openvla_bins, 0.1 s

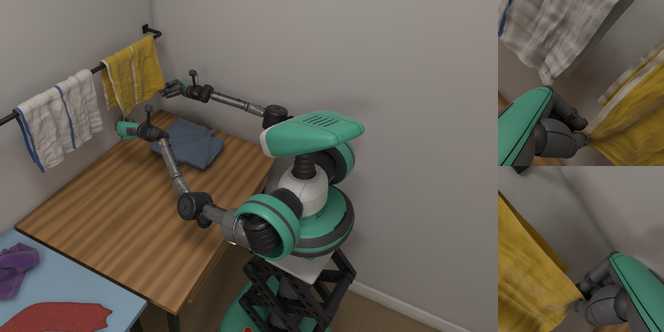R -396 -344 1618, -96 27 1, -17 -67 72, 0, tips 14 42 124, 21 51 126, 2 46 125, -13 47 121, -27 49 109. L -515 -193 1458, -41 -44 80, 91 -21 35, 0, tips 14 -42 125, 22 -51 126, 3 -47 126, -12 -47 122, -28 -49 109. Base. Camera 1952, 9 -73 -67

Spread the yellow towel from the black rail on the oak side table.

128 128 128 128 128 128 0 128 128 128 128 128 128 128 128 128 128 128 128 128 128 128 128 128 128 128 128 128 0 128 128 128 128 128 128 128 128 128 128 128 128 128 128 128 107 125 128
